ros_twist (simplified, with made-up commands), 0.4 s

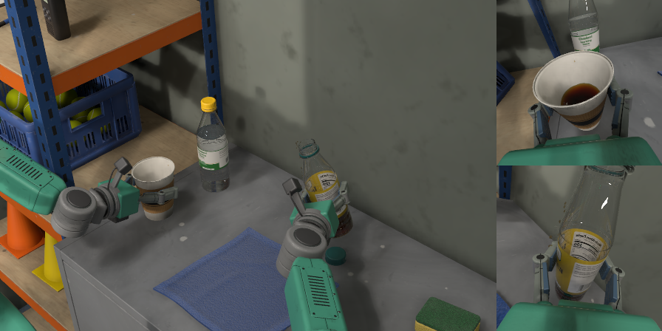R 779 7 121, 85 51 -13, 52 -79 31, 59. L 612 323 69, 96 8 -26, 9 -100 1, 78. Base. Camera -127 -804 1047, 54 61 -58, 73 -69 -5

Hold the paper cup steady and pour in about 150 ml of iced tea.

right_twist: {linear: {x: 0.073, y: -0.184, z: -0.016}, angular: {x: 0.41, y: 0.25, z: -0.08}}
right_gripper: {position: 0.055}
left_twist: {linear: {x: 0.000, y: 0.000, z: 0.000}, angular: {x: 0.00, y: 0.00, z: 0.00}}
left_gripper: {position: 0.078}
cmd_vel: {linear: {x: 0.000, y: 0.000}, angular: {z: 0.000}}
